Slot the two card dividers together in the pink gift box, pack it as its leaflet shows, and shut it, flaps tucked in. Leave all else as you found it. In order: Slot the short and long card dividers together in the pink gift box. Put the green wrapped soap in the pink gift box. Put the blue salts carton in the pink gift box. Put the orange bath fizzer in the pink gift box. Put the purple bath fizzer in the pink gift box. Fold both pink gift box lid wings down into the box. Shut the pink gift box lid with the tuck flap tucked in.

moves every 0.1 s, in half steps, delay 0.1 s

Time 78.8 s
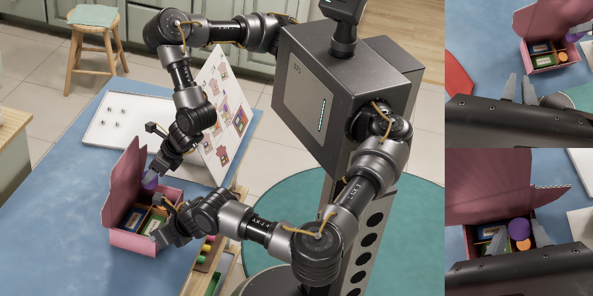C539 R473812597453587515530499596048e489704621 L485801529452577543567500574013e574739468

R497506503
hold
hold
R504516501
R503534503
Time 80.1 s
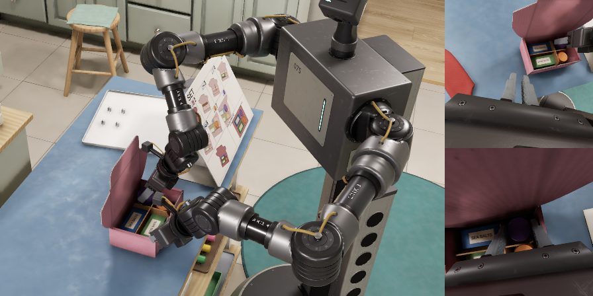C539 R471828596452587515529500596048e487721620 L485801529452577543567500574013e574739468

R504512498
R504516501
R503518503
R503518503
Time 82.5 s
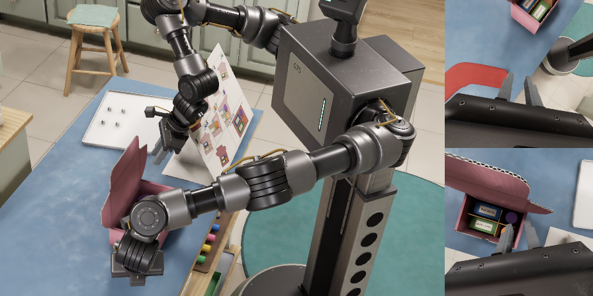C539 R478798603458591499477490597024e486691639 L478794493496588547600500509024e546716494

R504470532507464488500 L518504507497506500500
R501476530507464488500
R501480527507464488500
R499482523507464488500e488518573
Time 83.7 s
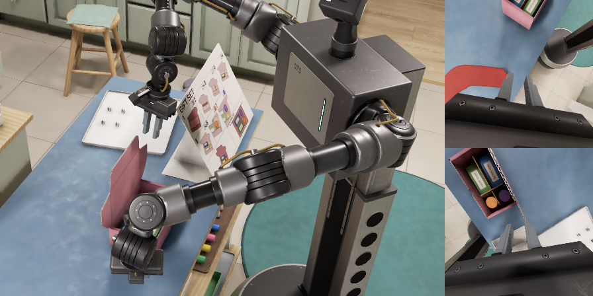C539 R474788616489599491413494548024e483691679 L479794493500590544600499502024e545714496

R485510496505474491500
R493508496502482494500
R498504499
R502502501500498500500
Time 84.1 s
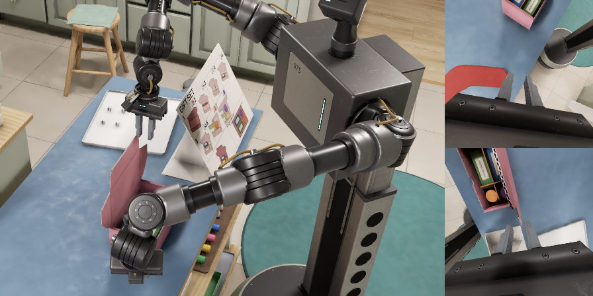C539 R470790615497600493405500531024e482693678 L479794493500590544600499502024e545715496

hold
hold
hold
hold
hold
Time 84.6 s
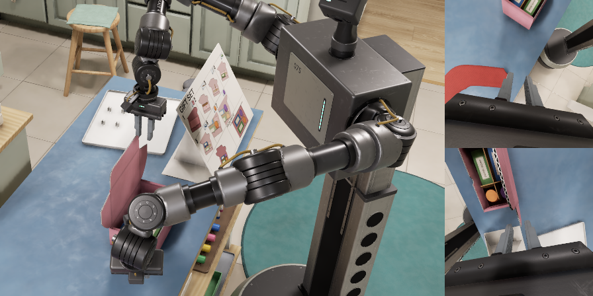C539 R470790615498600493405500530024e482693678 L479794493500590544600499502024e545715496

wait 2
R504500498
L510506506 B500500498
R504502495500498500500 L509504511e472548537 B500500495
R504502495 L507504516 B500500492
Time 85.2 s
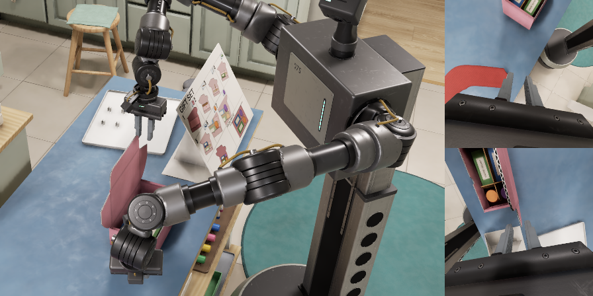C539 R470790615497600493405500530024e482693677 L478794493500590544600499502024e545715496

R502502494500498500500 L501500527503500503500e495512506 B500500489
R502502491500498500500 L501500527e495512506 B500500487
R504500483500496500500 L509498518502500501500 B500500485
R505500475500496500500 L503492534506498505500e491516505 B500500484
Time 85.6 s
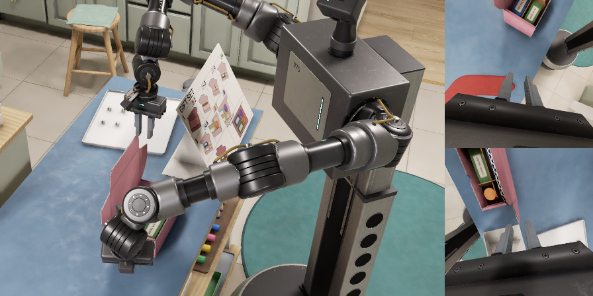C539 R470790618498600493405500531024e484693679 L473794502501589545600500498024e543712497

R502502473500494500500 L503502513502500501500e472550537 B500500482
R504502470500494500500 L507500504500500497500e464556543 B500500480
R503502469500492500500 L506504515501500498500e450586575 B500500478
R503502466500492500500 L503498524503498503500e490522512 B500500478
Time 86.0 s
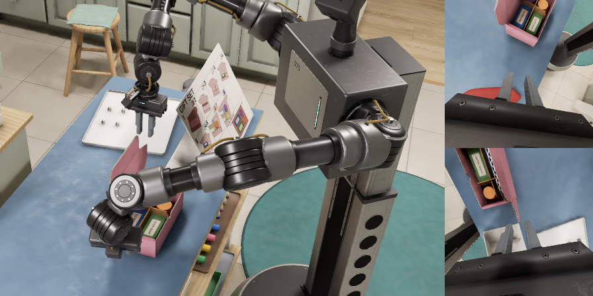C539 R470790619498600493405500533024e486693681 L466793512504589546600500491024e536713503

R502500460500492500500 L508500538509498505500e466574565 B500500477
R505500457500492500500 L513500506502498501500e488528514 B500500477
R503500453500492500500 L512510505500498500500e481546531 B500500475
R502502454500492500500 L508464506510476503500e468576578 B500500476
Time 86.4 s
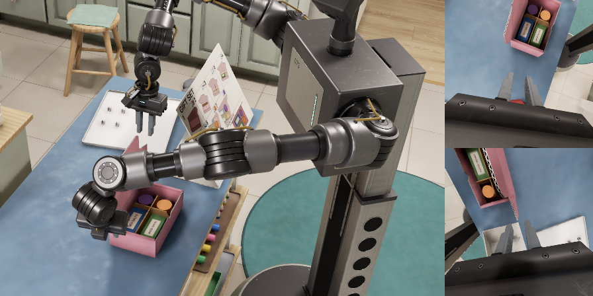C539 R470790621498600494406500533024e490693681 L457793524506589546599502484024e527715511

R505502454500490500500 L516502516504500498500e484542531 B500500476
R502502457500490500500 L524510531506504500500e472580573 B500500477
R503500456499490502500 L534512528507502501500 B500500477
R502500454499490502500 L513508497499498502500e495526506 B500500478
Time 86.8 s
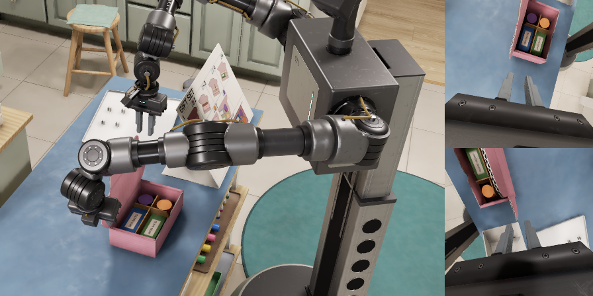C539 R470790621498600494406500533024e494693680 L452793536511588547597501477024e518718522

R501502459500492500500 L516506487494500500500e496526507 B500500480
R505500457500492500500 L528502482498498499500e496524505 B500500482
R505500457500492500500 L519506495 B500500483
R503502466500494500500 L514502483498496499500e512478448 B500500486
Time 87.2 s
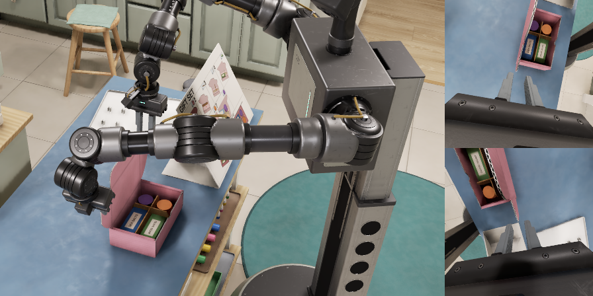C539 R470790620498600493406500533024e497693678 L448794543513588545596500472024e512721531

R504502467500494500500 L514506486497496500500e507490464 B500500488
R505502473500494500500 L524502481e496534515 B500500490
R505502475500494500500 L518504484e485558537 B500500492
R501502483500496500500 L515504489500496500500e491536516 B500500495
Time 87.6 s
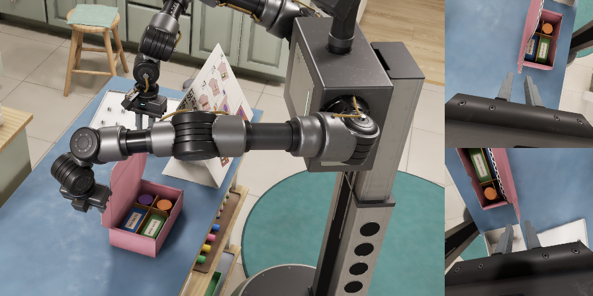C539 R470790618498600494405500532024e499694676 L447794545514589543595500469024e511715526

R503502487 L516506484e494532513
R505502488500498500500 L521506481498496499500e489542525
R506500490 L517504486e489540525
R505500494 L516502490500496500500e491536524
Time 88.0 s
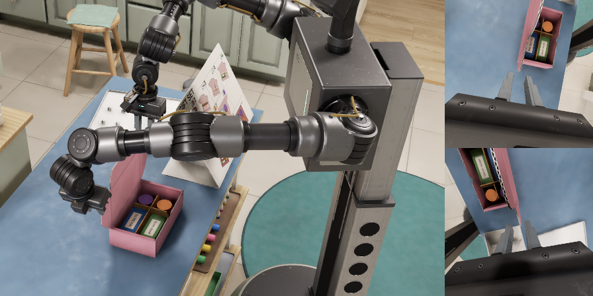C539 R470790616498600493405500530024e500694673 L447794543514590542595499470024e510715525

hold
L513504503
hold
hold
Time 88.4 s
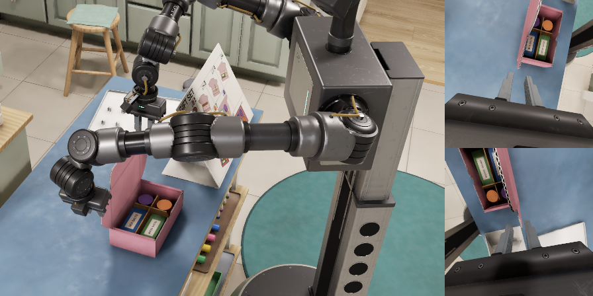C539 R470790615498600493405500530024e500694672 L447794542514590542595499470024e511715525

hold
R504514501 L518518510500498503500
R503530503 L520536520
R503542503 L521550525
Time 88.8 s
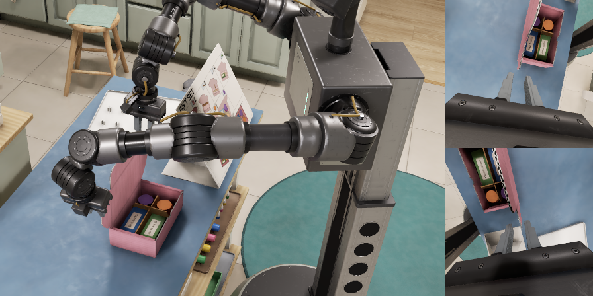C539 R470792615498600493405500530024e499695672 L447796543513590542595500470024e511715524

R503546500 L519554527
R503542500499500502500 L519552524
R504534501 L520542520
R504518501 L518524513
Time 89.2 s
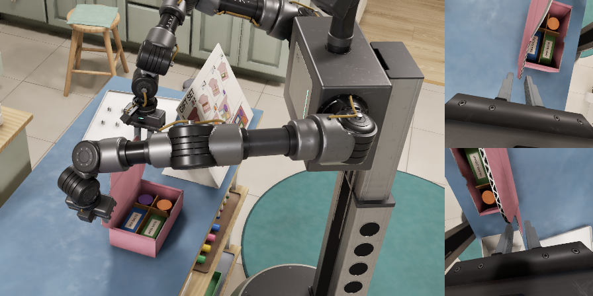C539 R469800614498600493405500530024e497701671 L448806548513590542595500470024e510721523

hold
hold
R506502502500500500476 L514502499500498500476
hold
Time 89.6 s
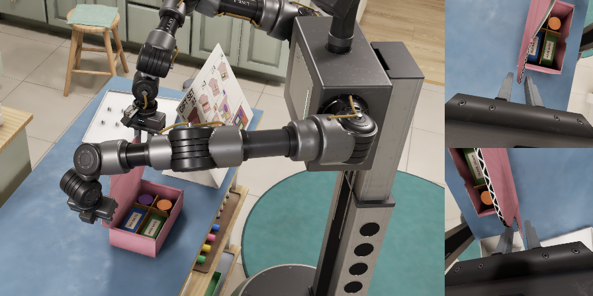C539 R469802614498600493405500530024e497702671 L449808549513590542595500470024e510722523

hold
hold
hold
hold
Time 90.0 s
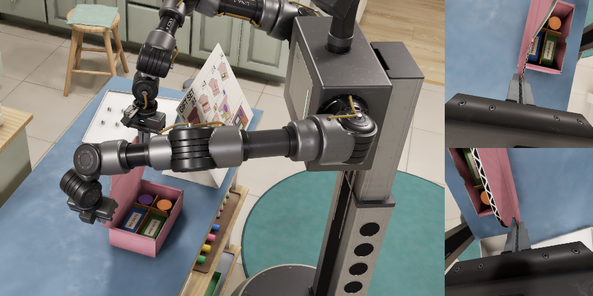C539 R469802614497600493405500530002e497702671 L449808549513590542595500470002e510722523

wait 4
L514502502
hold
hold
R507500501500508500500 L519502503500490500500
R508500499500518500500 L523502501500480500500
R511500496501528498500 L527504499501470498500
R515500494501536498500 L528504500501464498500
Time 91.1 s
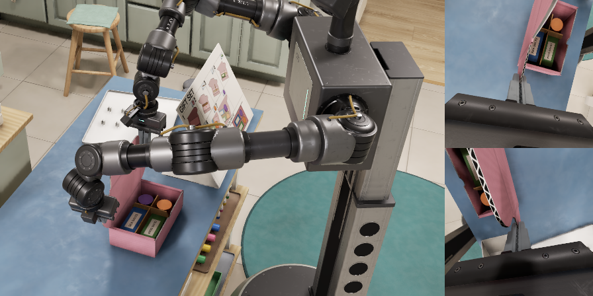C539 R470802615497600493406500535002e497702671 L450808549510590542597500476002e512721519

R515502494500540500500 L528502500503460500500
R514502493500540500500 L527502502503460500500
R512500492500542497500 L525502505503460500500
R512500492500542497500 L522500505503462500500
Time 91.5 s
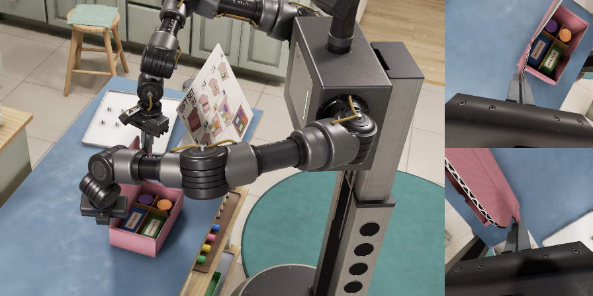C539 R471802614495600494417499556002e496704671 L453808549499590543600501500002e518723503

R512502492498542499500 L520500507503462500500
R512502492500540500500 L519500508504462501500
R512500492500540500500 L522500508503460503500
R513502490500540500500 L522500508505460504500
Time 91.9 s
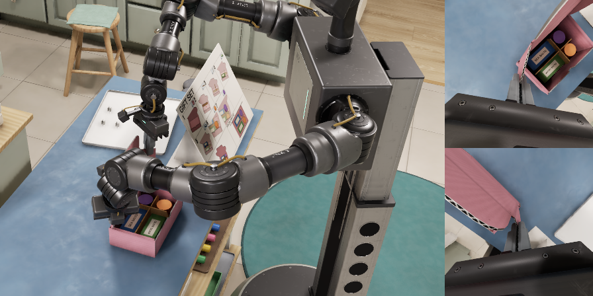C539 R473802612493600496439499580002e496706670 L456808549485590541595501532002e524726493

R515502489500540503500 L522502511503462505500
R516502490502540504500 L522502511505462507500
R516502487500540506500e501512467 L522502511505462507500
R515502489499538504500 L519504511506464508500
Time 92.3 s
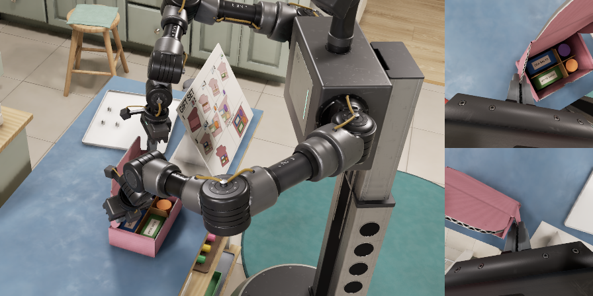C539 R475802610489599498465498594002e496708667 L460808551471589536582503558002e529729487

R513502488499538504500 L518504513506464508500
R512502489499538504500 L520504514505462507500
R510504488498540506500e506502465 L518504515505462507500
R510504488498540506500e507496467 L517504514506462508500
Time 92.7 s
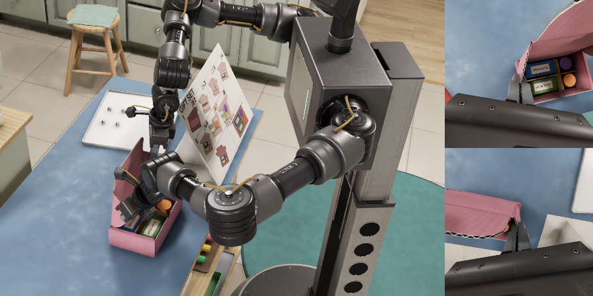C539 R477802607484599502492497600002e497709662 L464809553458586529562503578002e532733484

R510504488498538506500e506506465 L516504516508464506500
R509504489496538507500 L514504514508464506500
R512504489497532510500e506510468 L514506514508468509500
R515506492500526516500e511500459 L515510513508472515500
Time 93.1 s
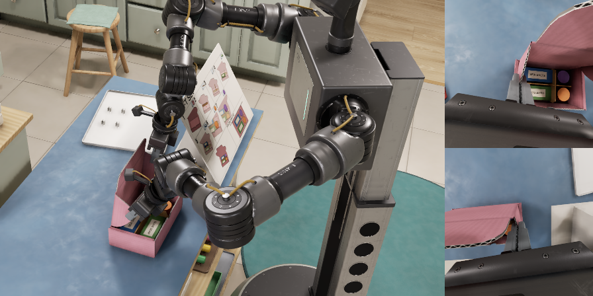C539 R478803604480598506521499598002e498707655 L466810555448583521539501592002e530736486

R523512491503516524500e515504445 L519516508509484523500
R531516492507506532500e517516436 L523522501511496530500
R529518490510502532500e519520437 L522522495508500531500
R525516492508500525500 L518520494505502525500
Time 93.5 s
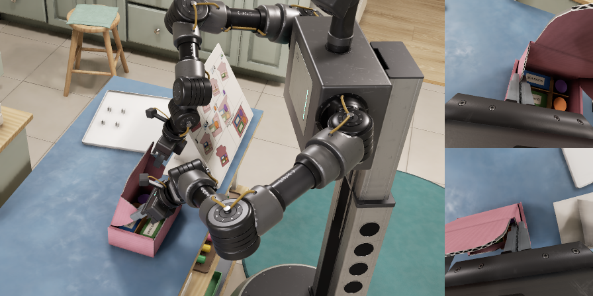C539 R481805603465593511533501595002e502706645 L469812557433571519526499597002e535745482

R515510497504500514500 L510512498503502515500
hold
hold
hold
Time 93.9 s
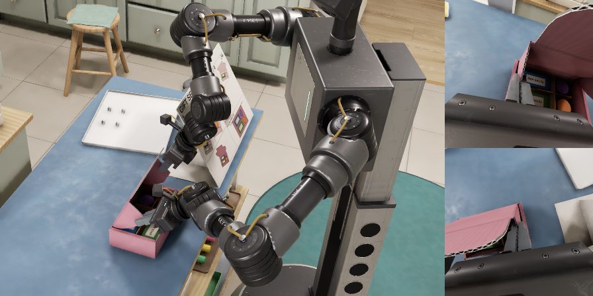C539 R484807601454587515533501594002e505708636 L471815555425562522527498596002e543754477

R502502507499500502514
hold
hold
R502500504
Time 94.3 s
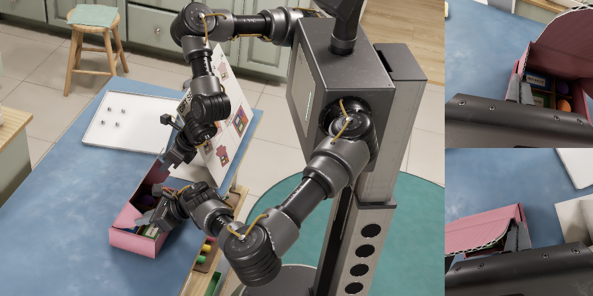C539 R484807601454587515533502594004e504709637 L471815555425562522527498596002e543754478

R503498503
R511484499500500500500e510482488
R524464497e520456483
R537438490e525444482
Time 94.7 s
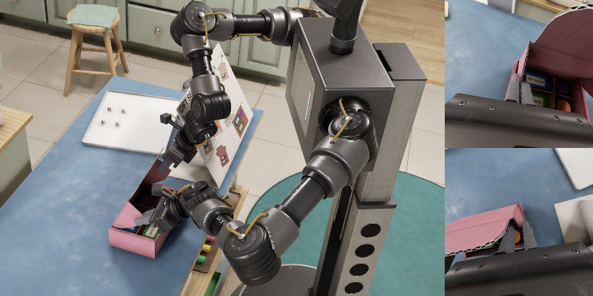C539 R484806601454587514533502594016e505707637 L471815556425562522527498596002e543753478

R548420486500498500500e533430486
R546422486501486498500e535422496 L507506501499500504500
R537434487503474500500 L508508499499500507500
R523454488503466500500 L510510501501500511500
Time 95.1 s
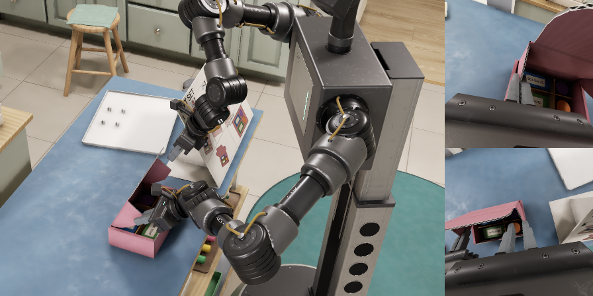C539 R491792599453587513529502596016e513690633 L470815556424561522527498596002e544754477

R511470493503462500500 L508512499503500513500
R501480496503462500500 L507514501503500513500
R497482497503462500534 L507512501501500511500
R494484498502462501500
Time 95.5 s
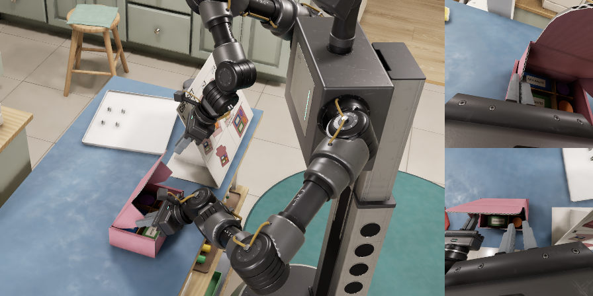C539 R494784596451587502503499600016e514683638 L471816555420555524527498596002e548760476

R490486497502462501500
R488486495502462501500 L502506504
R487486494503462503500e485502540
R485488493503460503500e485504537
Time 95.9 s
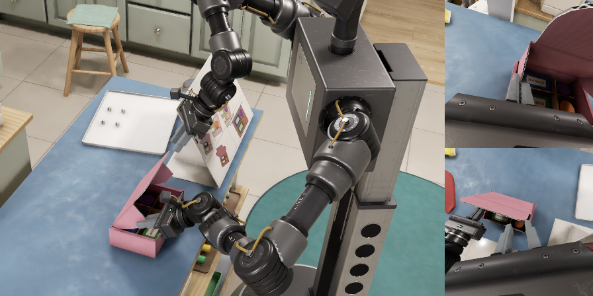C539 R492780595451587490475497597033e512680647 L472817555418552524527498596002e549762477

R484490491504460501500
R479492490505462504500
R478494492505462504500
R476496491505462504500
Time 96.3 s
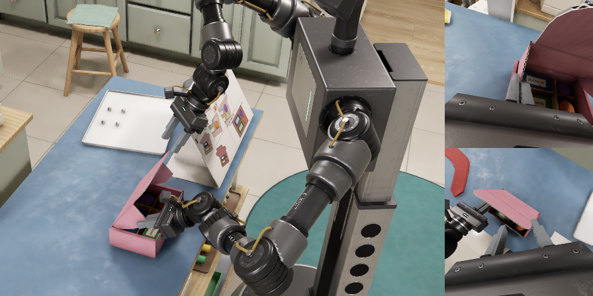C539 R488777592454586479449493586050e510679655 L472817555418552524527498596002e549762477

R476498488507462504500
R475500487507462504500
R473502485507462504500
R473506485508462506500
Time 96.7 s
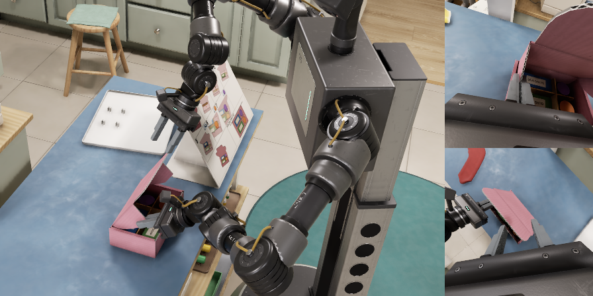C539 R482777589459586472428488568050e507682661 L472817555418552524527498596002e549762477

R476510485510462506500e490522497
R476512485510464506500
R479518482513464506500
R480530478512470505500
